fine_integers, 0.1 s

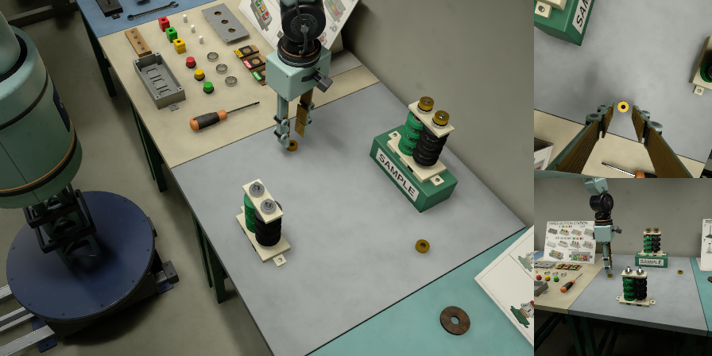R 613 -337 60, -2 0 -100, -98 -19 2, 45. Camera 159 -1014 970, 29 52 -81, 87 -49 0
61270,-33745,6001,24133,-19904,-148,4472

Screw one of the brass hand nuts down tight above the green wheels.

61320,-33647,5100,24247,-19960,-10,4472
